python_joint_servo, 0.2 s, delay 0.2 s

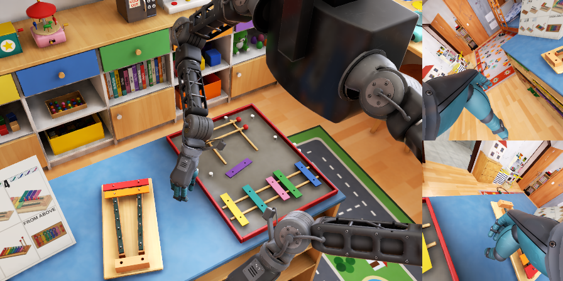R joints 21 50 -75 118 7 -51 50, 342 -114 77, -4 -4 -100, 86 51 -5, 26, tips 15 26 124, 24 67 125, 6 67 125, -10 40 66. L joints 33 83 -62 130 30 -52 67, 429 318 239, 0 0 -100, -100 0 0, 96, tips 15 12 123, 21 -106 124, 4 -106 125, -13 -107 122. Torso joints 509. Camera 716 664 1171, -36 -61 -71, -86 50 1
right.servo_j([0.369, 0.872, -1.302, 2.053, 0.115, -0.897, 0.877])
right.gripper.move(0.026)
right.move_thumb(0.015, 0.026, 0.124)
right.move_index(0.024, 0.067, 0.125)
right.move_middle(0.006, 0.067, 0.125)
right.move_ring(-0.010, 0.040, 0.066)
left.servo_j([0.570, 1.447, -1.085, 2.272, 0.526, -0.909, 1.165])
left.gripper.move(0.096)
left.move_thumb(0.015, 0.012, 0.123)
left.move_index(0.021, -0.106, 0.124)
left.move_middle(0.004, -0.106, 0.125)
left.move_ring(-0.013, -0.107, 0.122)
torso.move(0.509)

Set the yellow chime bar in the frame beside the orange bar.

right.servo_j([0.142, 0.692, -1.314, 2.104, -0.313, -1.204, 1.225])
right.move_thumb(0.015, 0.027, 0.124)
right.move_ring(-0.010, 0.040, 0.065)
left.servo_j([0.570, 1.448, -1.085, 2.273, 0.526, -0.908, 1.165])
